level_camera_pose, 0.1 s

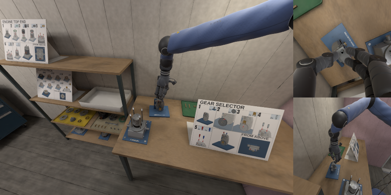R 116 449 588, -1 100 -1, -66 -1 -76, 14, tips 0 -19 177, 15 18 178, -15 17 178. Base. Camera 1452, 0 62 79, 100 0 0
R529612397499600499434499424014t500500500i500500500m500500500 B500500500

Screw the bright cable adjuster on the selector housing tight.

R528612396499600500473500404014m500500499
